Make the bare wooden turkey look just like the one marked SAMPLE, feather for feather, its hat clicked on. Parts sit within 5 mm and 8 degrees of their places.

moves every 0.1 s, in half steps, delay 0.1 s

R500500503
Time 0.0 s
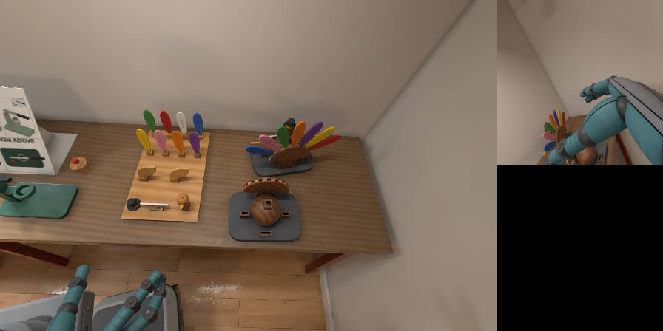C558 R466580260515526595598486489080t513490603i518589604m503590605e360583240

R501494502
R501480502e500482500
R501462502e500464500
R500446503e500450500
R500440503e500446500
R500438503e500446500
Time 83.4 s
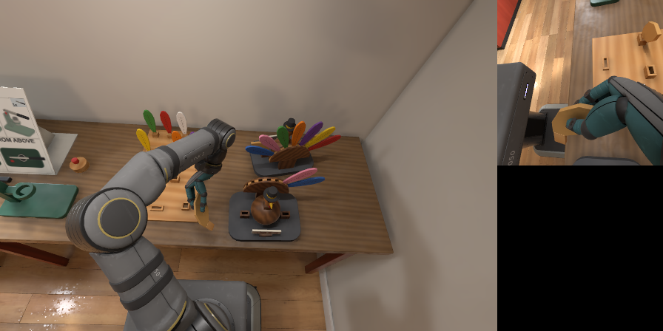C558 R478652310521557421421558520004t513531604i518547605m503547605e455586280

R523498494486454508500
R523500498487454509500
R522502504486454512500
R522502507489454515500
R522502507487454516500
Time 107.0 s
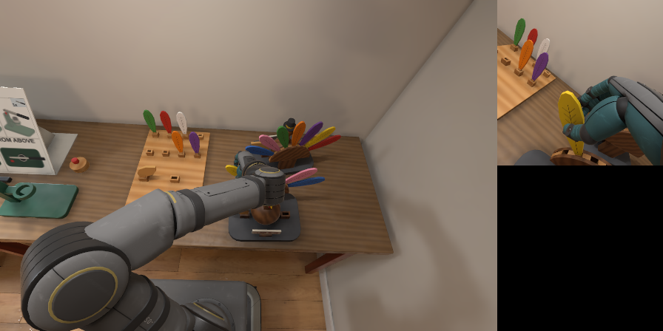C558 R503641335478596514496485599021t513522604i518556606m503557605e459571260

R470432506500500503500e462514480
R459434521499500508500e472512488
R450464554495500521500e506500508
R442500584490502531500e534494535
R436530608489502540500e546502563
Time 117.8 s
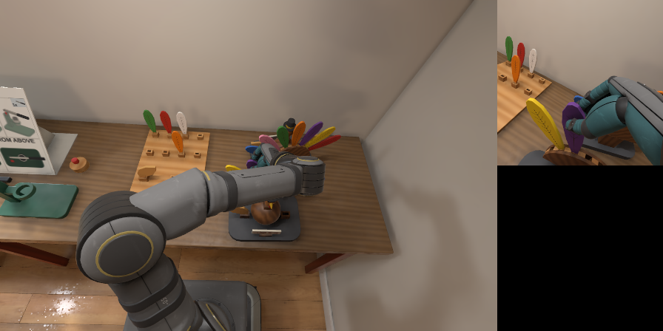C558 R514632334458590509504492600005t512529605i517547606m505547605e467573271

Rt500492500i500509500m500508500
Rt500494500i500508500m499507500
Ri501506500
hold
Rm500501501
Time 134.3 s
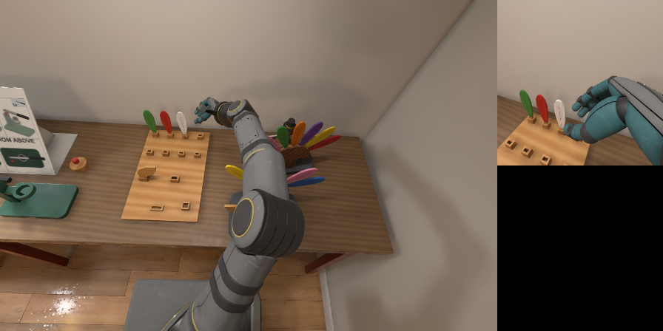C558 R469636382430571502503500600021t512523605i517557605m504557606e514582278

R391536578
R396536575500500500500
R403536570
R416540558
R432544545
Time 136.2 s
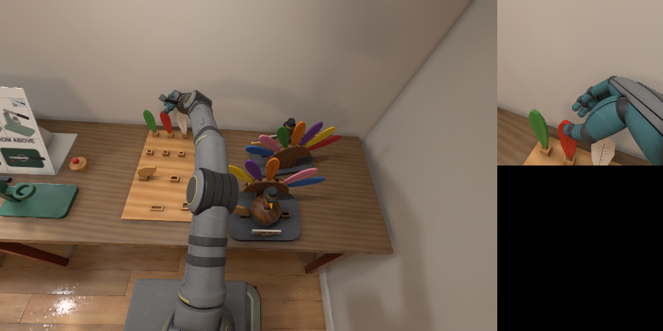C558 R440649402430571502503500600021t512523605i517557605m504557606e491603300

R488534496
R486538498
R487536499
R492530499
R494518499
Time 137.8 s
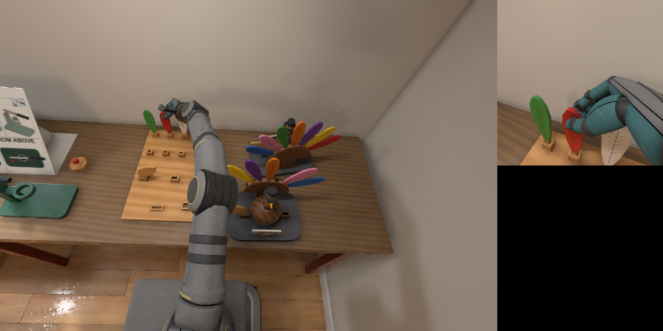C558 R436658402429571502503500600004t513530605i518547606m503547605e491607301

Rt500504499i499495498m500496499
Rt500506498i499495498
Rt500507498i499495497
Rt500509497m501498499
Rt500510497i500495498
hold
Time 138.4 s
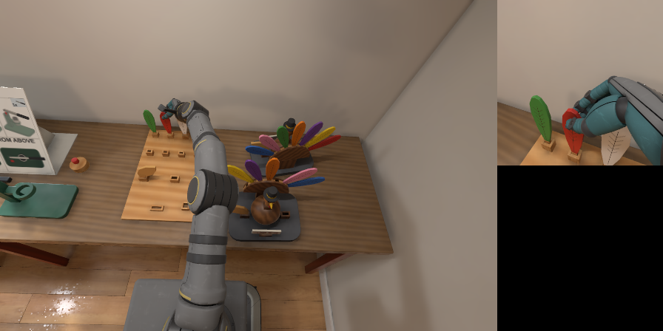C558 R436658402429571502503500600002t513531605i517545605m503545605e491607301

hold
R502484499
R502466499
R508450490500500497500
R513442476499500491500
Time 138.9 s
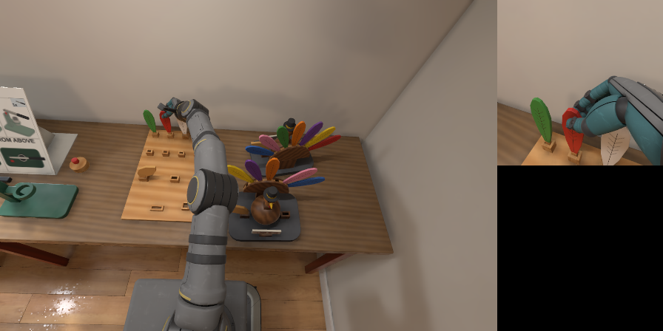C558 R437656402429571502503500600002t513531605i518546605m504546606e490606301

R527448452500500478500
R542460427500500468500
R555474408500500458500
R560480397498498455500
R562482393498498452500
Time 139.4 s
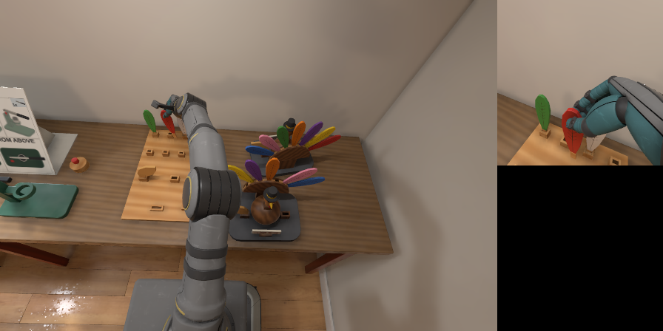C558 R443647391441581503503499600002t513531605i518546605m504546606e492588291

R562484393498498452500
R562484393497498451500
R560484394497498451500
R560484394497500451500
R559486396497500451500
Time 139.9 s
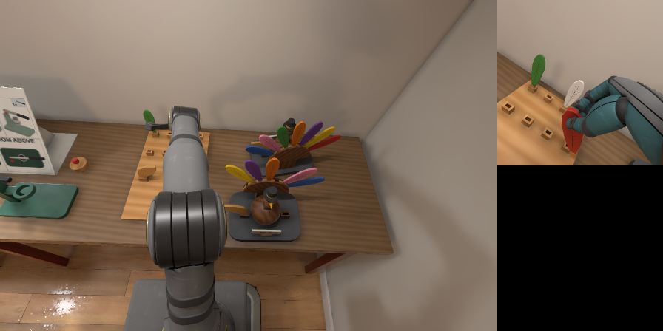C558 R456644369472596502502499600002t513531605i518546605m504546606e487570271

R559486396497500451500
R560486397498498452500
R558488401500498454500
R558492408499498457500
R555498425498500462500
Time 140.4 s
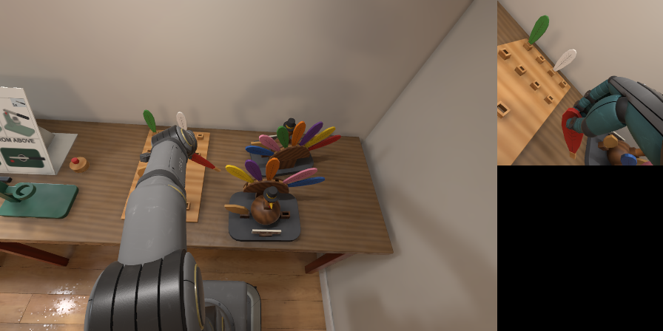C558 R469641347506600501501499600002t513532605i518546605m504546606e483562250

R553504443497500471500
R549512466497500482500
R543516482498500490500
R528514495499500496500
R514508500
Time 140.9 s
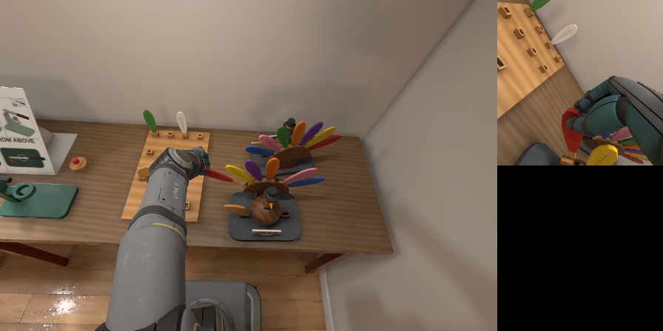C558 R481642335525597500501499600002t513532605i518546605m504546606e485562239

hold
R503500500
hold
hold
R506504501499498496500
R510506500500496490500
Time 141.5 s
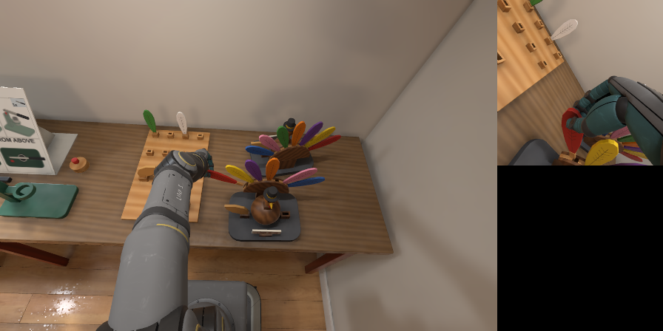C558 R482643335526597501501499600002t513532605i518546605m504546606e485562239

R510506500
hold
R503500500500500497500
R501500502
hold
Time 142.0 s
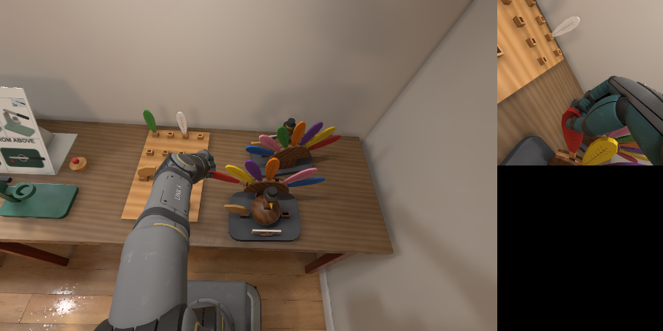C558 R484644335530595501499499600002t513532605i518546605m504546606e485562240

hold
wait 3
R500502500
hold
hold
hold
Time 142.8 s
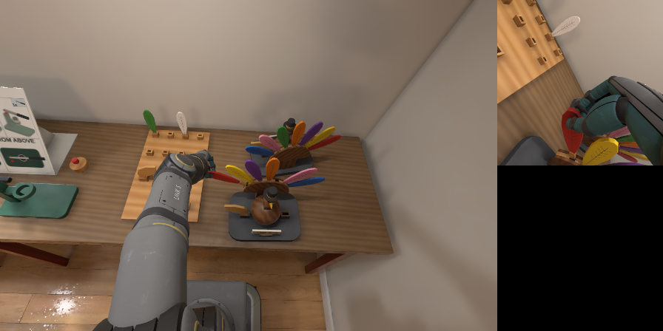C558 R483644335531595501499499600002t513532605i518546605m504546606e485562240

R504502502
R507502503
R508502501
R507502500
R507504500
R510504500
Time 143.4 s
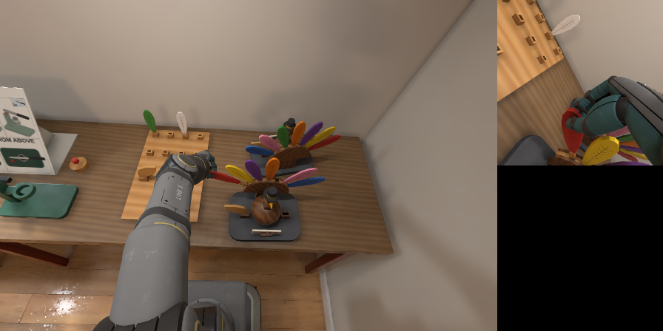C558 R485645335531595501499499600002t513532605i518546605m504546606e485562240

R508504501
hold
hold
hold
R510506500
R520510501
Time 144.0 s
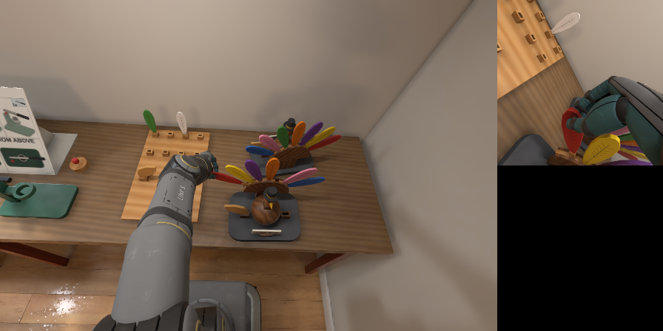C558 R486645335531595501499499600002t513532605i518546605m504546606e485562240

R527514501
R527514501
R518510502
hold
hold
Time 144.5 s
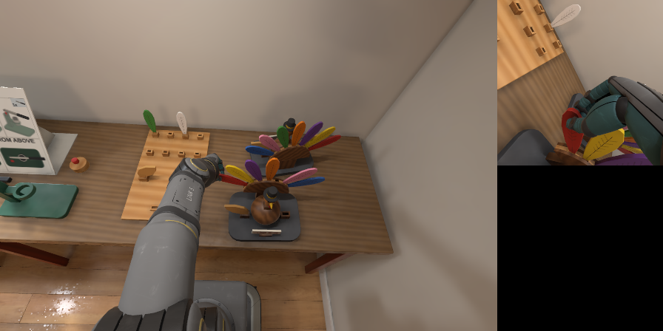C558 R490648335531595501499499600002t513532605i518546605m504546606e485562241

hold
Rt499500500i500499500m499500500
Rt499500500i500499500m500499500
Rt500499500i500501500m500501500
Rt500499500i500502500m501502500
R503500500t500498500i500503500m500503500
Rt500497500i500503500m500503500
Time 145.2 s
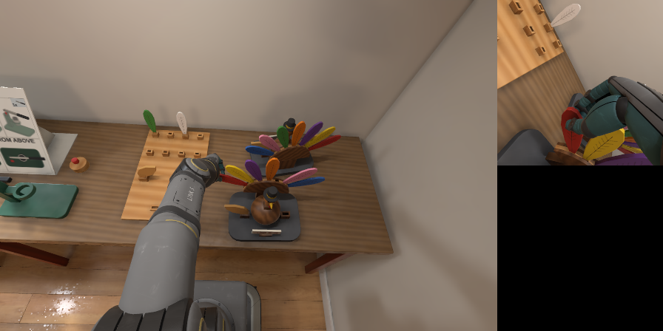C558 R490648335531595501499499600005t512529605i518548605m504548606e485562241

Rt500492500i500508500m500509500
hold
Rt500495500i500506500
Rm499502500
hold
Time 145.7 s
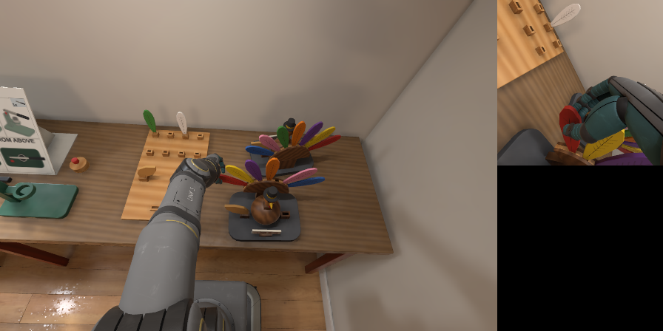C558 R490648335531595501499499600022t512522605i518556605m504557606e485562241

hold
R494494502
R480476502
R461462507500500503500
R444456525498500511500
R433466544498500521500
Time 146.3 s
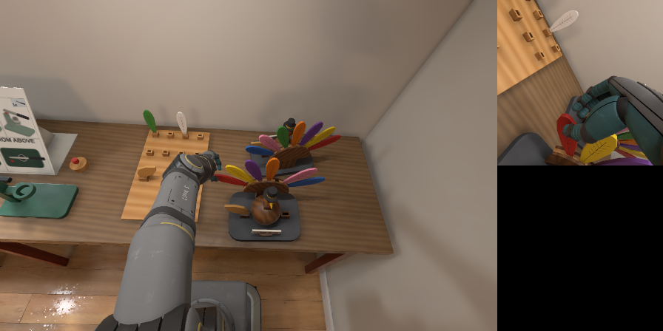C558 R486644335530595501499499600022t512522605i518556605m503557606e485562240

R426480569498500533500
R423494588500502542500
R422502598500502546500
R422506601502502548500
R423506603502502548500
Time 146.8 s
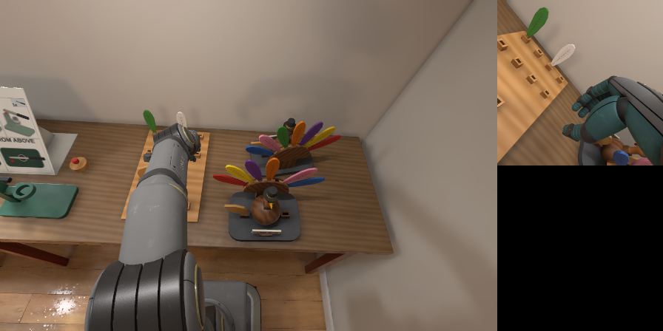C558 R469641351505600500500500600022t512522605i518556605m503557606e483563252

R423506603503502549500
R423508603503500549500e519544597
R423508603503502549500
R423508603503502549500
R423508603501502550500
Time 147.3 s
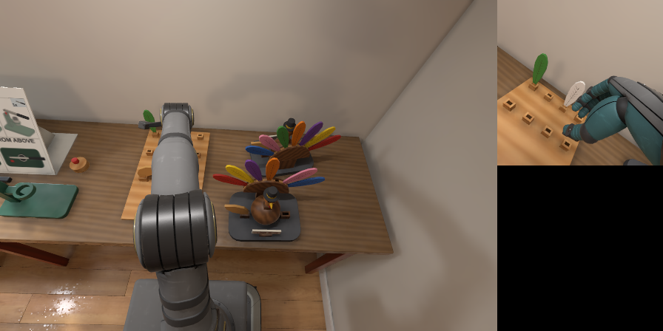C558 R450643375468595501501500600022t512522605i518557605m503557606e485573276

R423508603501502550500
R425510602503502549500
R424512597502502548500
R430518588502502545500
R438528572501502536500
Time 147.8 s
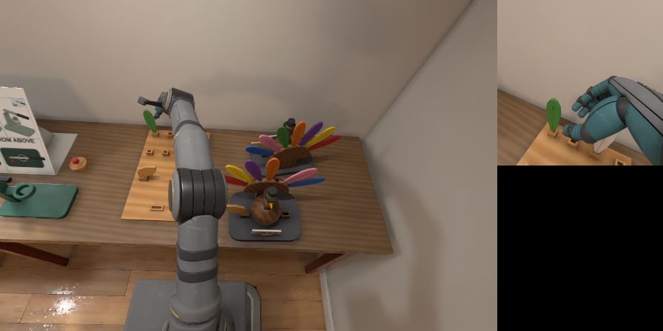C558 R434644394440580501502500600022t512522605i518557605m503557606e486589292

R453534552501504526500
R473526528
R489512512503502508500
hold
hold
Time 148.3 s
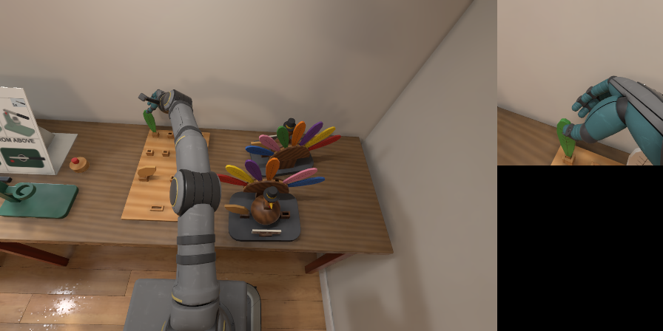C558 R426649402429571502503500600022t512522605i518557605m503557606e482605301

hold
R494514499
R488530501499500498500
R481546501
R481552501
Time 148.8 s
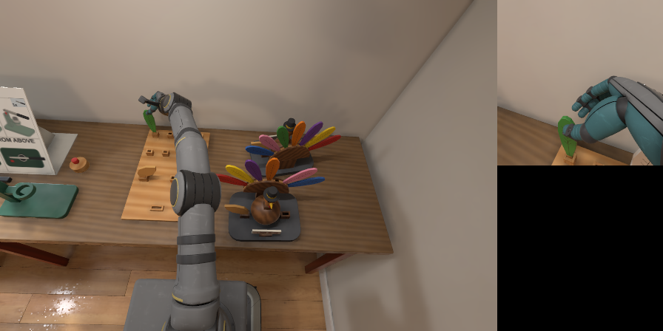C558 R424653402429571502503500600022t512522605i518557605m503557606e481608301

R483548500
R487540499
hold
hold
R500502500
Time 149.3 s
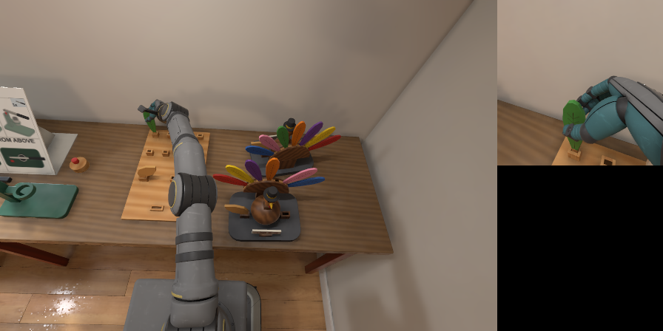C558 R421660402430571502503500600022t512522605i518557605m503557606e480612302

hold
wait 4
R502496499
hold
hold
hold
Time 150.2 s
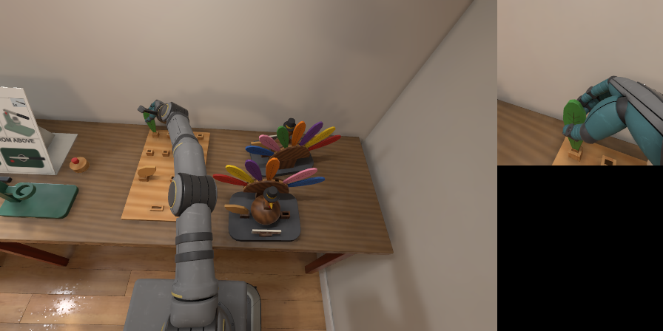C558 R421660402430571502503500600022t512522605i518557605m503557606e480612302

Rt501509500i500494500m500495500
Rt501510500i500492500m500490500
Ri500492500
Ri500493499m500493499
hold
Rt500502499i500497500
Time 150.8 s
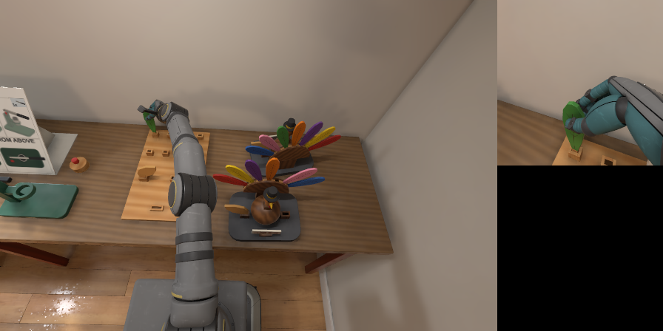C558 R421660402430571502503500600004t513531605i518548605m503547606e480612302

Rt500503498i500496500m501498499
Rt500504497i500494499m501497499
Rt499505498i500494499m501496499
Rt499507498i499494498
Rt500509498i499496498m500496498
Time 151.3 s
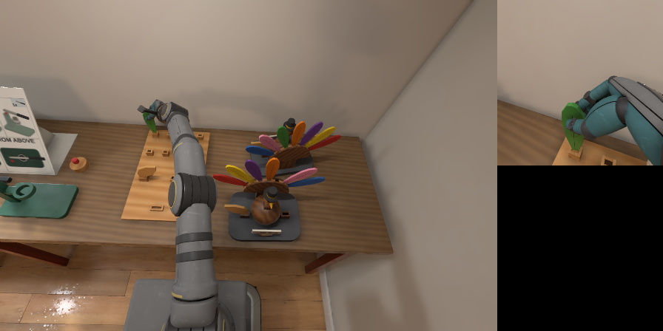C558 R421660402430571502503500600003t513530604i518545606m504546605e480612302

Rt500511498i499501499
hold
hold
R502482499t499500500i501498500m499500500
R503466498t499500499i501496499m499499499
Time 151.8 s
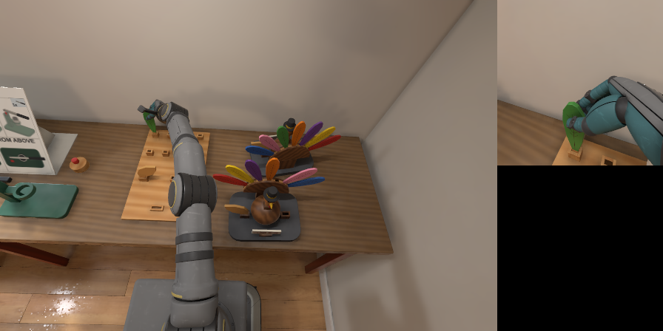C558 R421660402430571502503500600002t513532605i517548606m504546606e480612302

R513450494i501494499m499498499
R527444486t499502498i500493498m500497498
R552446473500500503500t499504498m501496498
R575452460501500504500t500506498i499496498
R598460448
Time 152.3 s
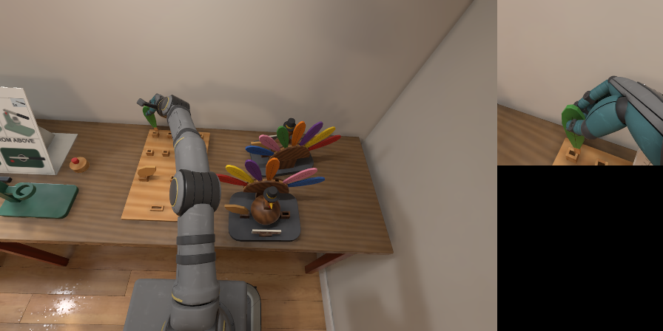C558 R425651401429571502504500600003t511529604i519543605m503546605e483604300

R610464440501498504500
R619466436499498506500
R621468435499498506500
R622466434499498508500
R621468435499498508500
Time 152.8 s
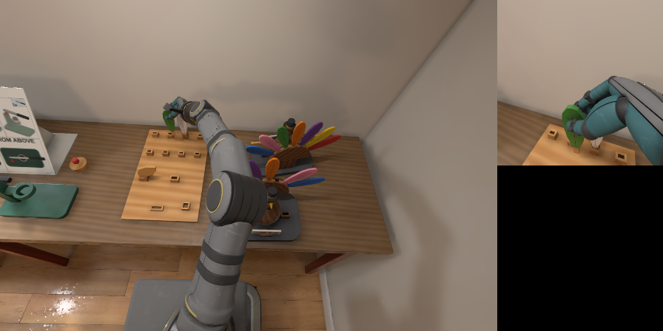C558 R450643387427568503504500600002t511529604i518544605m504545605e508589287

R621468435499498508500
R621468435499498508500
R621468435500496510500
R623468436500496510500
R623468436499498513500
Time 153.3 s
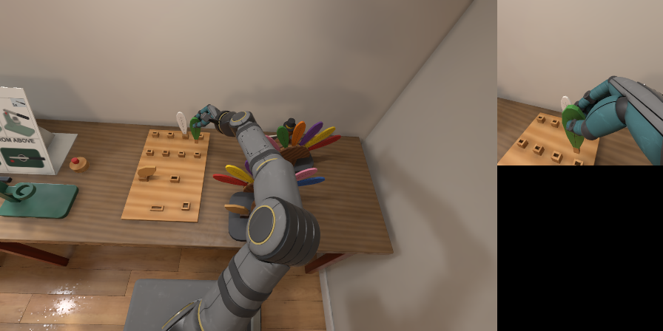C558 R475636373423563502503500600002t511529604i518544605m504545605e523584271

R623468436499498513500
R622468437499498513500e543504433
R622468437499498513500
R623468436499498513500
R623468436499498513500
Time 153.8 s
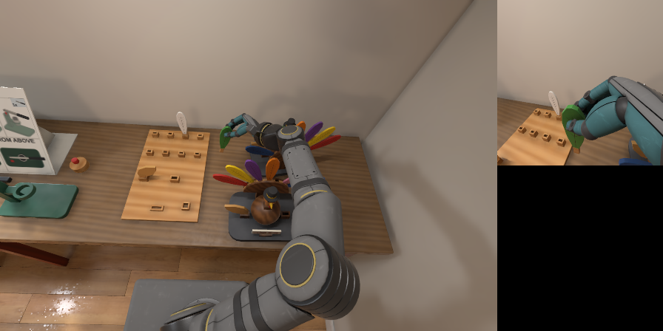C558 R497630361418557502502500600002t511529604i518544605m504545605e530584259

R623468436501498512500
R623470439501498512500
R623470439499498513500
R620470438499498513500
R612474441499498513500
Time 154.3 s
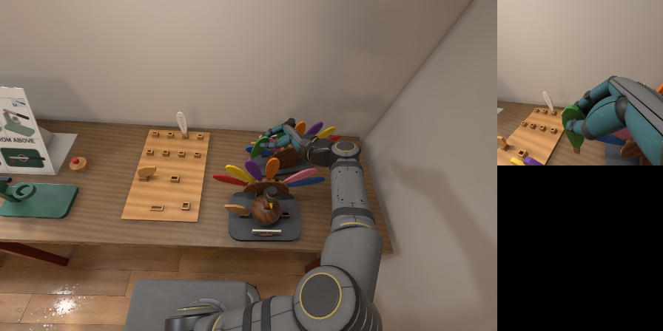C558 R523623347413550501502500600002t511529604i518544605m504545605e535586250

R603478445500498510500
R584488453499498508500
R566502461500498507500
R539518475
R515528487
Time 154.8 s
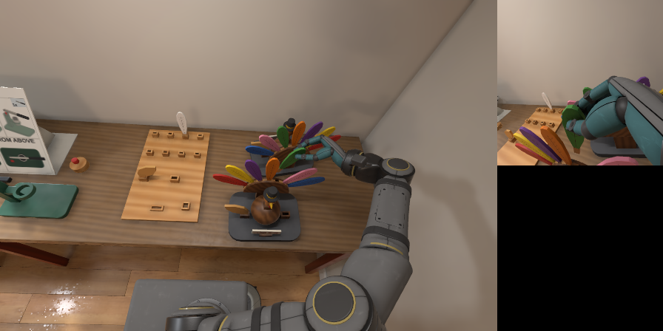C558 R543619336410544500501500600002t511529604i518544605m504545605e540592247

R499524496
hold
hold
hold
hold
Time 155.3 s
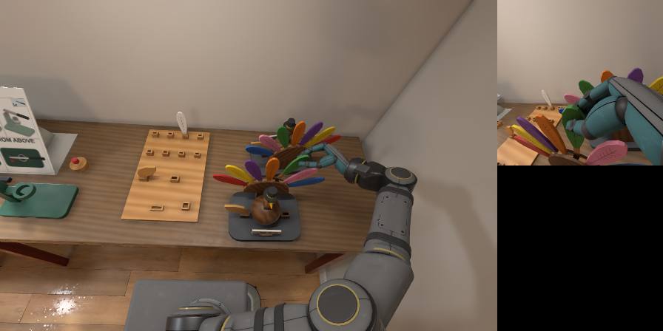C558 R545623334410543500500500600002t511529604i518544605m504545605e541594247

hold
hold
R498500504
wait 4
R497504502496502501500
R495508503490504500500
R495510503486506500500
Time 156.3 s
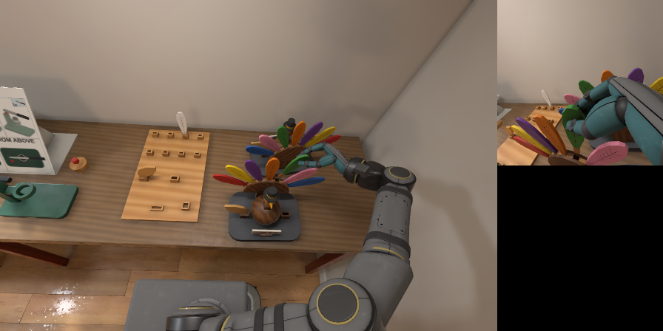C558 R545623334410543500500501600002t511529604i518544605m504545605e541594247

R495510503486506500500
R497508502490504500500
R497504502
hold
hold
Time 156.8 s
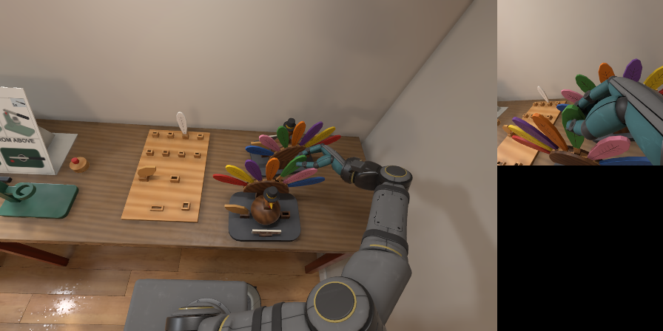C558 R544625335410543500504509600002t511529604i518544605m504545605e540592247

hold
R498502501
R498504501
R498504501
R498506501
R497508502
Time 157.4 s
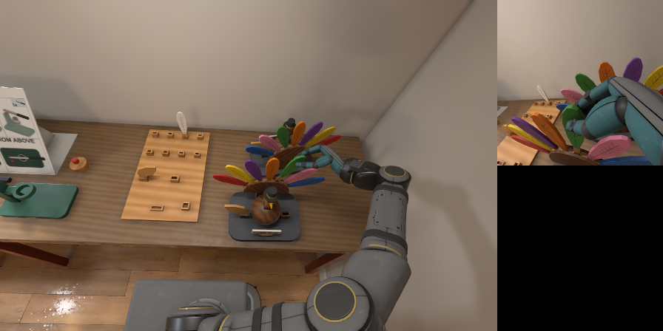C558 R544626335410543500504509600002t511529604i518544605m504545605e540592247

R496510501
hold
hold
hold
hold
R497508502
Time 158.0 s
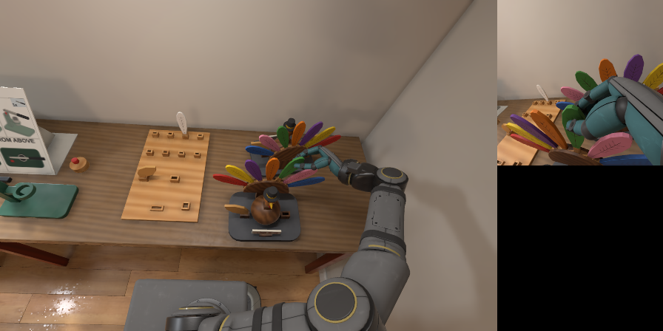C558 R543627335410543500504509600002t511529604i518544605m504545605e540592247

R492518503
R490526502
R488528501
R493520500
hold
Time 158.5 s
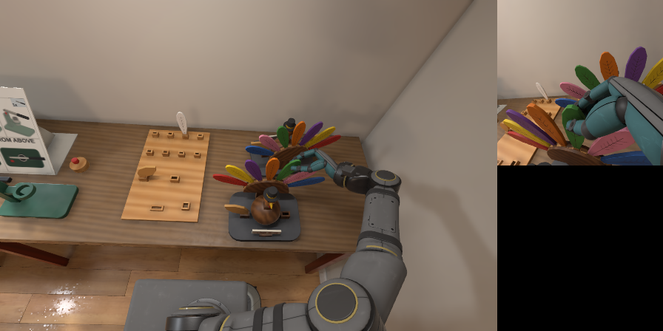C558 R542632335410543500504509600002t511529604i518544605m504545605e541593247

hold
hold
Rt500502500i500502500m500501500
Rt500501500i500501500m500500501
Rt500499500m500501500
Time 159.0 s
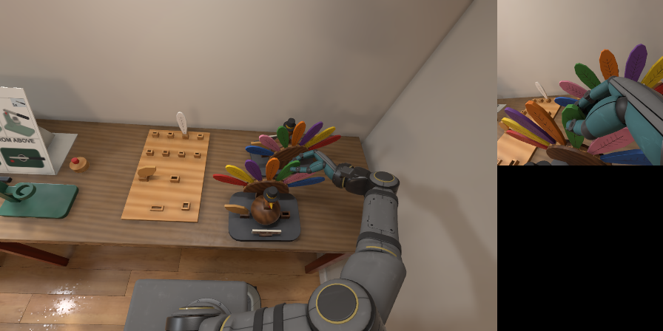C558 R541632335410543500504509600004t512529605i518545605m504546605e541593247

Rt500499500
Rt500498500i500501500m500502499
Rt500497500i500502500m500503500
Rt500494500i500508500m500507500
Rt501494500i500510501m500508501
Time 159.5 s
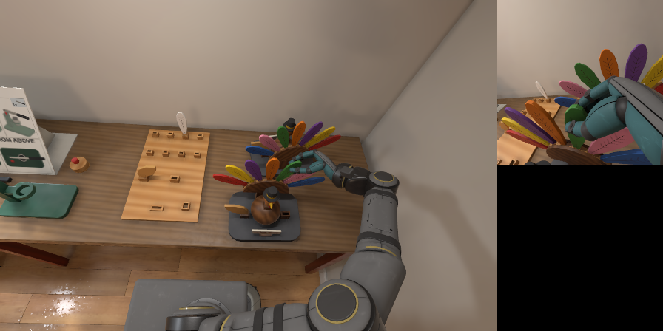C558 R541632335410543500504509600008t511526605i518546605m504548605e541593247

Rt501497500m500507501
Rt501499500
Ri500502500m500502500
hold
R508488501
R524470503
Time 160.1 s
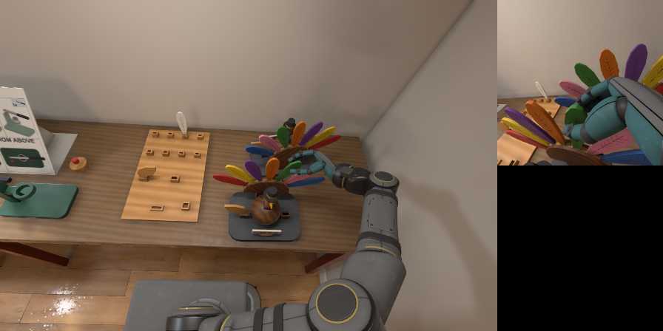C558 R542632335410543500504509600021t512522605i518556606m504556605e541593247

R536448502
R540430501499500498500
R504432502497502495500
R447448505495504493500e467448477
R396468504493506490500e450426459
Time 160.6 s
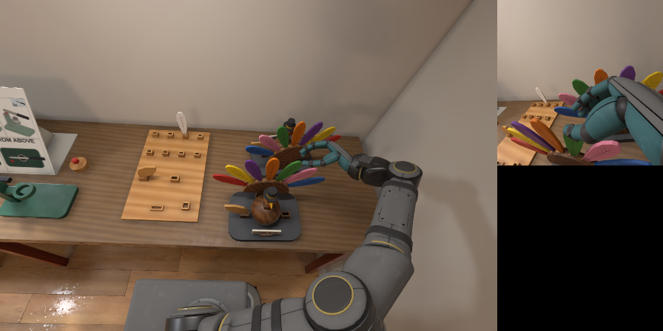C558 R545620336411545500505510599021t512522605i518556606m504556605e538590248

R369484504493506490500
R360492505490508490500
R358496506490508490500
R358496506490508490500
R360498505492506489500
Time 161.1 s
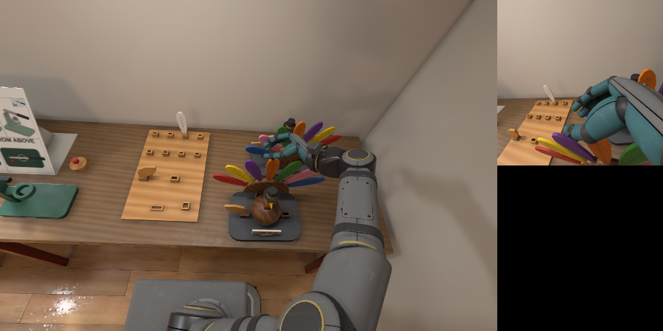C558 R519618337414551502511515598021t512522605i518556606m504556605e526576242

R360498505493506490500
R361500507493506490500e394454496
R362506509493506490500e404466496
R363514510493504490500
R363524513494502492500
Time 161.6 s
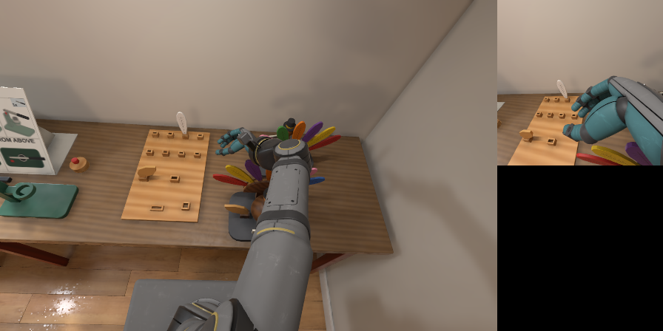C558 R489618338418557503517519597021t512522605i518556606m504556605e505565240

R364532515500500493500
R369544518503498493500e467494523
R376556521505496494500e440492540
R382568524508492494500e378494559
R390578528511490495500e333510568
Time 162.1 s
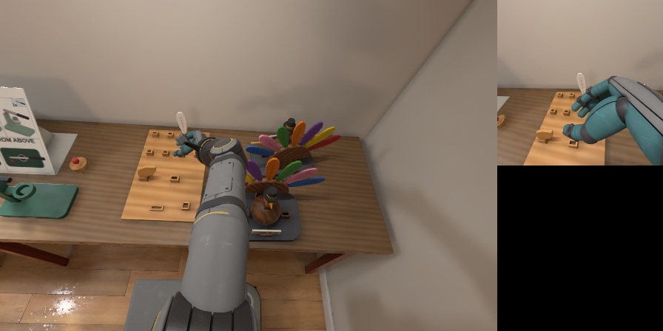C558 R459628342422562502516518597021t512522605i518556606m504556605e490562245

R399586534517488496500e320532574
R408594535519488496500e342552578
R418600536519488499500e374562578
R425600533519488499500
R435594529514490500500
